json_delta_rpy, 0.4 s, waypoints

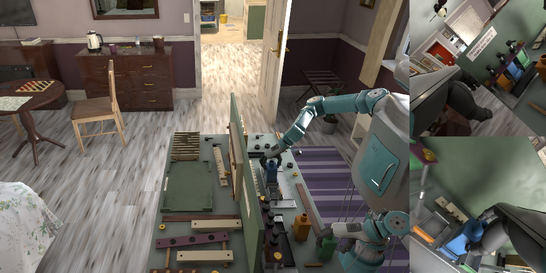R 490 -230 132, -7 -9 -99, 100 -1 -7, 48, tips 15 15 124, 21 77 125, 5 78 126. L 411 326 238, 20 -5 -98, -95 25 -21, 60, tips 15 -9 125, 21 -84 125, 4 -85 125. Base. Camera 818 914 1050, 1 -84 -54, -100 0 -2

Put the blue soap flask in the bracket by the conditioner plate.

{"right": {"position": {"x": -9.4, "y": -9.1, "z": -30.7}, "rotation": {"roll": 4.1, "pitch": -4.4, "yaw": -0.2}, "grip": 0.34, "thumb": {"thumb_x": 1.5, "thumb_y": 12.5, "thumb_z": -1.0}, "index": {"index_x": 0.3, "index_y": -7.7, "index_z": -1.0}, "middle": {"middle_x": 0.0, "middle_y": -4.9, "middle_z": -1.0}}, "left": {"position": {"x": 0.0, "y": -0.1, "z": 0.0}, "thumb": {"thumb_x": 0.1, "thumb_y": -0.1, "thumb_z": 0.0}, "index": {"index_x": 0.0, "index_y": -0.2, "index_z": 0.0}, "middle": {"middle_x": -0.1, "middle_y": -0.1, "middle_z": -0.1}}, "base": {"forward": 0.0, "left": -0.3, "turn_left": 0.0}}
